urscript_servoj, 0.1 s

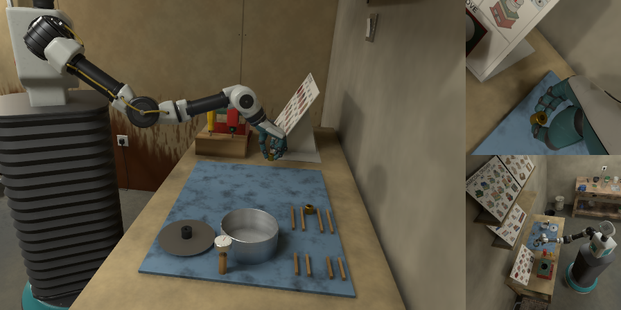R joints 46 18 59 11 -68 4, 652 -416 69, 0 0 -100, 97 -24 0, 15, tips 16 31 124, 23 62 125, 6 61 125, -9 40 60, -20 39 54. Torso joints 349. Base. Camera 150 -1307 505, 35 85 -40, 93 -36 3
servoj([0.8110, 0.3189, 1.0297, 0.1858, -1.1789, 0.0758])
rq_move(215)
set_thumb([0.016, 0.031, 0.124])
set_index([0.023, 0.062, 0.125])
set_middle([0.006, 0.061, 0.125])
set_ring([-0.009, 0.040, 0.060])
set_little([-0.020, 0.039, 0.054])
set_torso([0.349])
set_base([0.000, 0.000, 0.0000])

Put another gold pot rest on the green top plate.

servoj([0.8557, 0.3347, 1.1231, 0.1920, -1.3177, 0.0817])
rq_move(255)
set_thumb([0.015, 0.039, 0.122])
set_index([0.023, 0.058, 0.124])
set_middle([0.006, 0.056, 0.123])
set_ring([-0.010, 0.041, 0.057])
set_little([-0.020, 0.039, 0.053])
